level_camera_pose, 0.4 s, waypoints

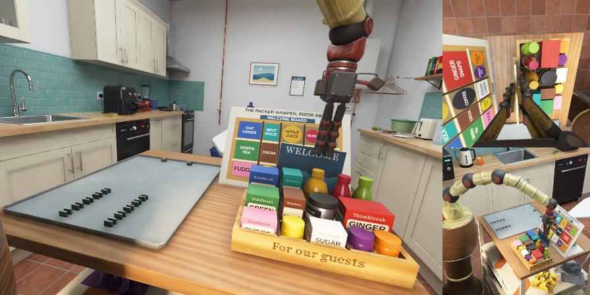R 267 103 522, -6 100 -3, -23 -4 -97, 4. Base. Camera 288, 1 22 97, 100 -7 0
R567526380494600497477496403004 B500500500

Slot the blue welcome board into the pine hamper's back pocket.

R565527379498600500477499403000
